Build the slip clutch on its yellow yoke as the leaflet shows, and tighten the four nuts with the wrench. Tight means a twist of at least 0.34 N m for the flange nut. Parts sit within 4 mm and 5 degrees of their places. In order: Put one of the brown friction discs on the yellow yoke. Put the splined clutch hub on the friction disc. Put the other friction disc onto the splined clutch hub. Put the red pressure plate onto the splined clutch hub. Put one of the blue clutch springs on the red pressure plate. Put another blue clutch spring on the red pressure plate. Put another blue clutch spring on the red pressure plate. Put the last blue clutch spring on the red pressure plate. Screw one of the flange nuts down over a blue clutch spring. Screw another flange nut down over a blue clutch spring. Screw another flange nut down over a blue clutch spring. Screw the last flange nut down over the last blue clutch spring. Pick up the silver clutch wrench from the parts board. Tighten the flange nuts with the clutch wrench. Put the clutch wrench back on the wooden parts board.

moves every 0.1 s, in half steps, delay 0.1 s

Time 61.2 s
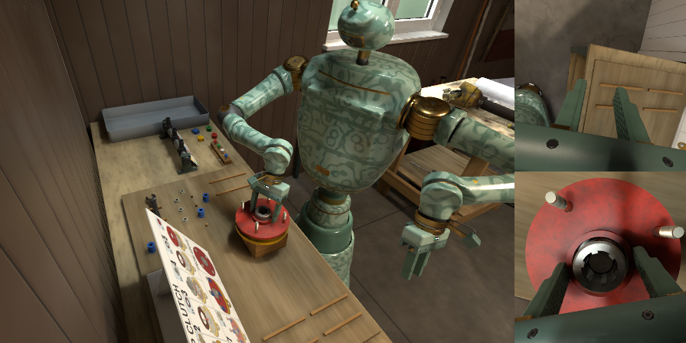C537 R516674423486596476417502556086e483626496 L602654358489594467413475458032e679598390

hold
hold
R501498502
R504478507
R504456514500502500500
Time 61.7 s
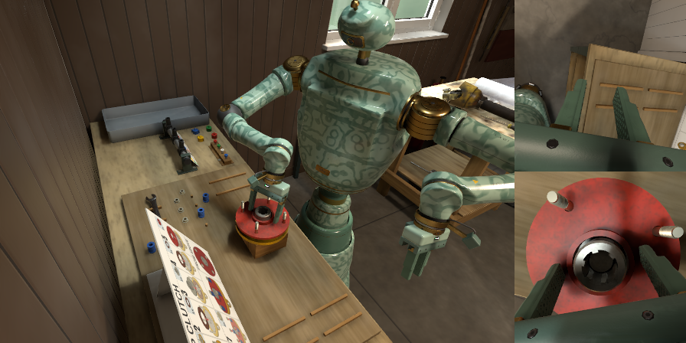C537 R516672423487596477417502556086e483625496 L602654358489594467413476458032e679598390

R484450532498504501500
R458454552498504501500
R428474567498506504500e456488580
R408496573496508505460e461504601
R399520569496510505460e470516609
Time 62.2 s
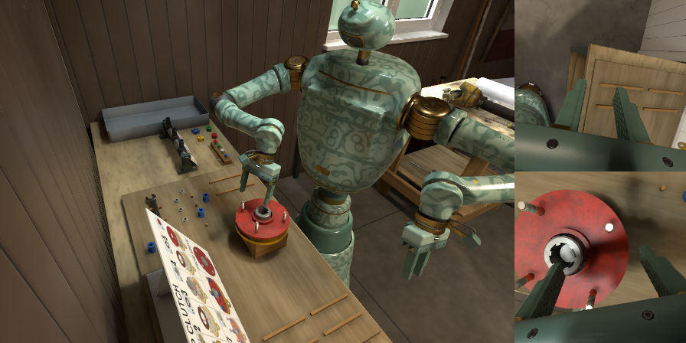C537 R502664437483595474420502560080e473620512 L602654358489594467413475458032e679598390

R396536555498510504462
R396556539498508504500
R398568524495508503500
R402576515495508503500 L500500500
R409574511496506505500
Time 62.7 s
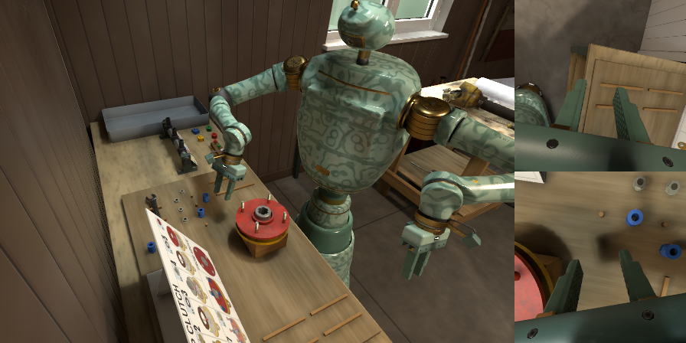C537 R475679446479594472425503566042e472626532 L602654358489594467413475458032e679598390

R429560509498504504500
R450540506497504502500
R476520502
R494508501
R500500500
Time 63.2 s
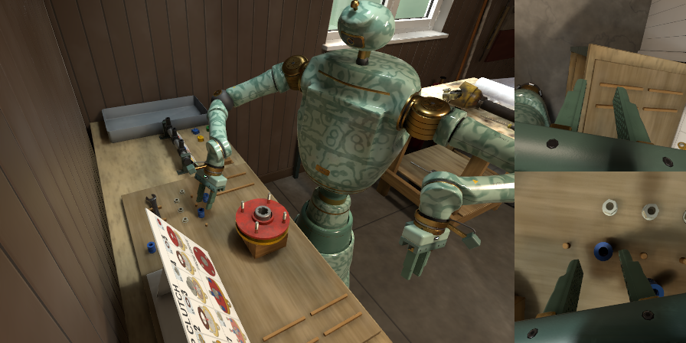C537 R463688447476593471427503568042e473629535 L602654358489594467413475458032e679598390

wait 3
R502498499
R501498497
hold
R500500500
hold
hold
R496512500501500502500
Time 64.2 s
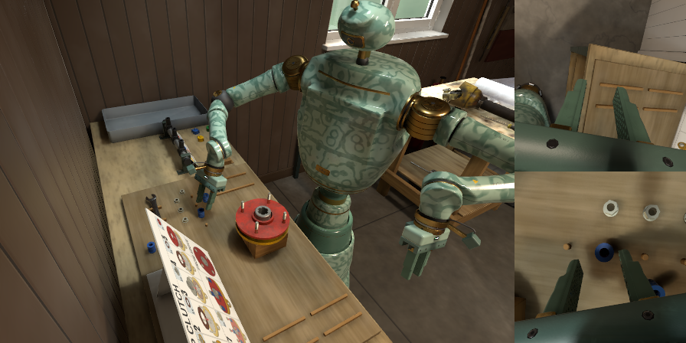C537 R463688446476593471427503568042e473629535 L602654358489594467413475458032e679598390

R491526501501502502500
R490530499
R491528496
R493528495
R494524494
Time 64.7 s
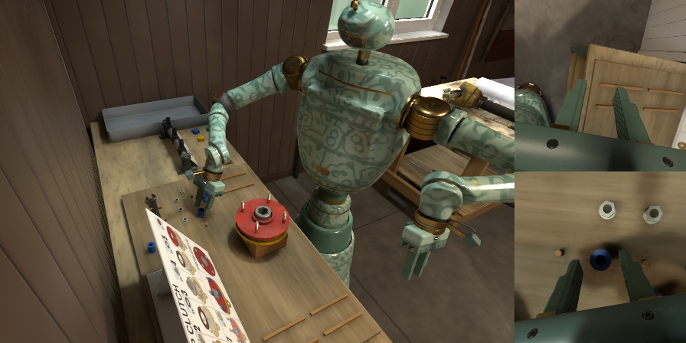C537 R461695446475593471428502569042e475632533 L602654358489594467413475458032e679598390

R495512496
hold
hold
R501500502500500500468
R501500502
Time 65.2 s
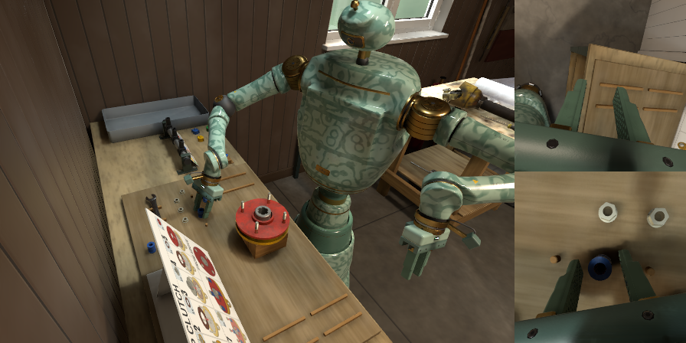C537 R460698445475592471428502569042e475633532 L602654358489594467413475458032e679598390

hold
hold
hold
hold
R500476500
R503454498499506498500
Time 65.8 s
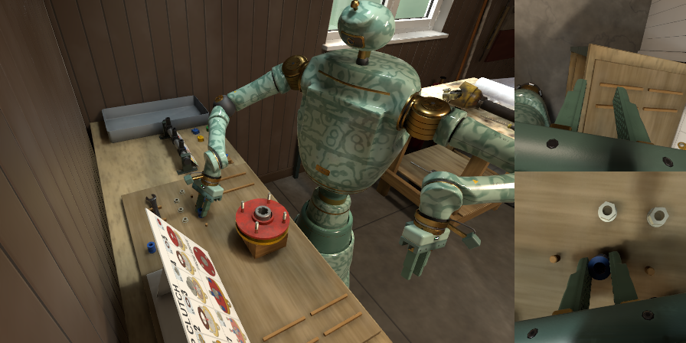C537 R460696445475593471428502569021e475633533 L602654358489594467413475458032e679598390

R515444494500530488500
R530444488500558477500
R542444481501582469500
R550446478503598468500
R552448477506604471500
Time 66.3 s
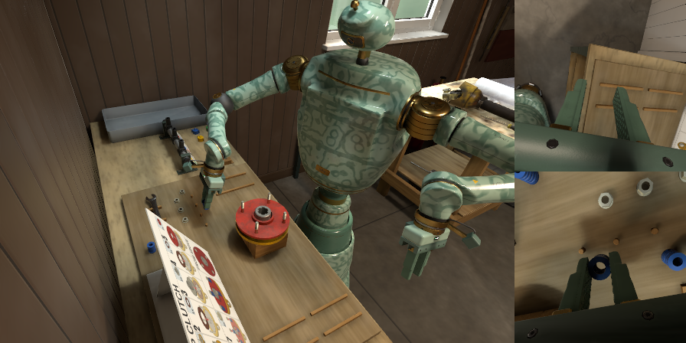C537 R468682442483597484477512597021e473628523 L602654358489594467413475458032e679598390

R552446477508606474500
R552446477511606480500
R554446478516608484500e504438426
R554446478519606489500e508430429
R552446477519606494500e513428430
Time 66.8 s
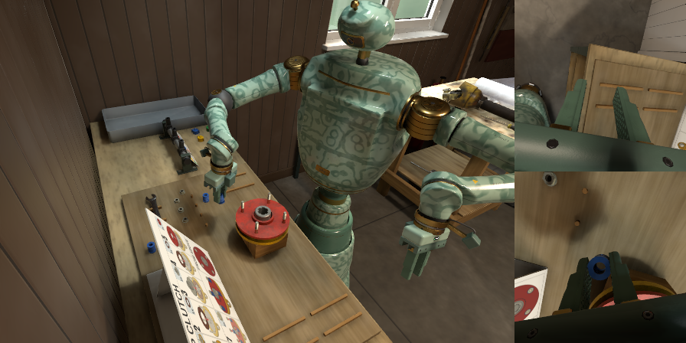C537 R483668436498600507569497572021e474614505 L602654358490594467413476458032e679598390

R550450478522606499500
R550454478526604501500
R550466478529602506500
R548480479529596511500
R539496484525578511500
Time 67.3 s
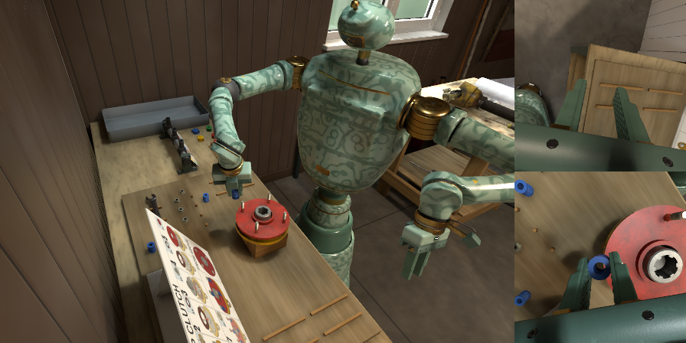C537 R496658430512595528598492485021e483598487 L602654358489594467413476458032e679598390

R528504489518554508500
R513504495509528504500
R504502500
R501500502
hold
